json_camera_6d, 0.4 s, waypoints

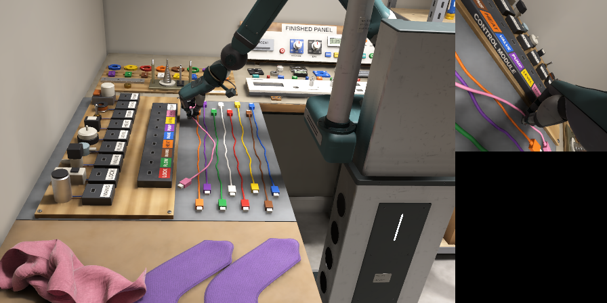R -110 -112 1366, -8 70 71, -100 -2 -9, 0, tips 15 40 126, 16 53 126, 6 45 63. Base. Camera 608, 6 -87 -49
{"arm": {"position": [-0.110, -0.112, 1.366], "rotation": [0.047, 0.716, -0.697, -0.996, -0.020, -0.088], "gripper": 0.000, "thumb": [0.015, 0.040, 0.126], "index": [0.016, 0.053, 0.126], "middle": [0.006, 0.045, 0.063]}, "base": [0.000, 0.000, 0.000]}

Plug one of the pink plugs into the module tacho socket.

{"arm": {"position": [-0.110, -0.115, 1.365], "rotation": [0.046, 0.716, -0.697, -0.996, -0.020, -0.087], "gripper": 0.016, "thumb": [0.015, 0.025, 0.124], "index": [0.015, 0.070, 0.125], "middle": [0.006, 0.044, 0.073]}, "base": [0.000, 0.000, 0.001]}
